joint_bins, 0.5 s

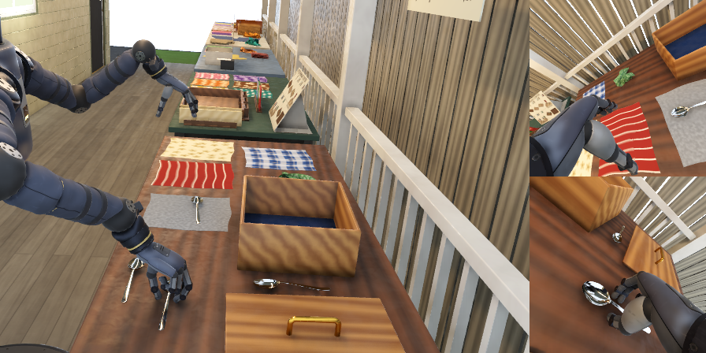R joints 51 82 -90 120 20 -50 88, 425 -391 17, 0 0 -100, 96 -29 0, 26, tips 15 26 124, 24 68 126, 7 67 125, -10 40 66, -21 39 59. L joints 47 48 -23 111 48 -97 31, 555 302 262, 0 0 -100, -100 0 0, 96, tips 15 12 123, 21 -106 124, 4 -106 125, -13 -107 122, -28 -104 102. Torso joints 694. Base. Camera 251 -1453 686, 32 89 -33, 95 -31 8

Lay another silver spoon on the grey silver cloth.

129 128 128 127 130 130 125 29 128 134 128 128 119 128 128 121 129 128 128 128 128 128 128 128 128 128 128 128 128 128 255 128 128 128 128 128 128 128 128 128 128 128 128 128 128 128 128 128 128 128
